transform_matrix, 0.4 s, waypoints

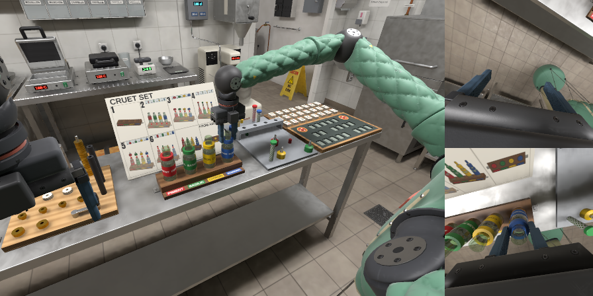R 678 118 987, 1 0 -100, -21 -98 0, 40. L 440 647 1144, 0 0 -100, 0 -100 0, 110. Base. Camera 142 589 1402, 65 -54 -54, -64 -77 0
right matrix: 0.978 -0.211 0.005 0.678 -0.211 -0.978 0.001 0.118 0.005 -0.002 -1.000 0.987; gripper: 0.040
left matrix: 1.000 0.000 -0.002 0.440 0.000 -1.000 -0.002 0.647 -0.002 0.002 -1.000 1.144; gripper: 0.110
base: 0.000 0.000 0.000

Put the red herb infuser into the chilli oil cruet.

right matrix: 0.977 -0.211 0.006 0.678 -0.211 -0.978 0.003 0.118 0.005 -0.004 -1.000 0.986; gripper: 0.055
left matrix: 1.000 0.000 -0.002 0.440 0.000 -1.000 -0.001 0.647 -0.002 0.001 -1.000 1.144
